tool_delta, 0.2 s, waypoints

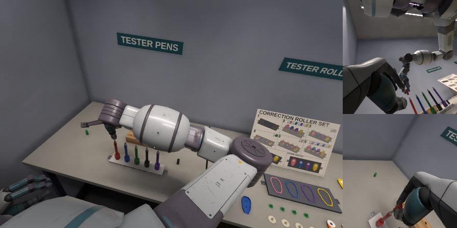R -222 560 565, -2 100 7, -29 -8 95, 2, tips 22 41 153, 25 71 155, 9 56 79. L -417 632 323, 74 26 63, -20 97 -17, 30, tips 22 -33 154, 30 -83 155, 6 -84 154. Base. Camera 1598, 5 60 80, 100 -8 0

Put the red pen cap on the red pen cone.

R501502516499501500498t501506498i501494498m500499501 L499500501500500500501t500500500i500500500m500500500 B500499500
